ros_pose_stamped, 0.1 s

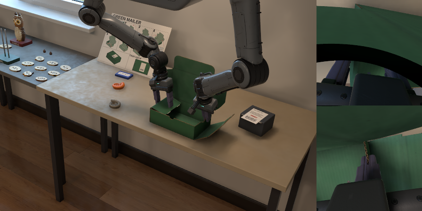R 258 -114 60, 38 -1 -92, 0 -100 0, 2. L 229 96 73, 0 -22 -98, -2 -98 22, 60. Base. Camera -1133 -727 973, 73 46 -50, 55 -83 5
right_pose: {position: {x: 0.2584, y: -0.1137, z: 0.0605}, orientation: {x: 0.981, y: -0.002, z: 0.195, w: 0.002}}
right_gripper: {position: 0.0017}
left_pose: {position: {x: 0.2286, y: 0.0964, z: 0.0732}, orientation: {x: 0.994, y: -0.009, z: 0.000, w: 0.111}}
left_gripper: {position: 0.0598}
base: {forward: 0.0000, left: 0.0000, turn_left: 0.000}

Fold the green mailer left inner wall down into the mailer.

right_pose: {position: {x: 0.2577, y: -0.1129, z: 0.0604}, orientation: {x: 0.981, y: 0.000, z: 0.196, w: 0.001}}
right_gripper: {position: 0.0000}
left_pose: {position: {x: 0.2279, y: 0.0951, z: 0.0674}, orientation: {x: 1.000, y: -0.009, z: 0.002, w: 0.024}}
base: {forward: -0.0001, left: 0.0001, turn_left: 0.000}
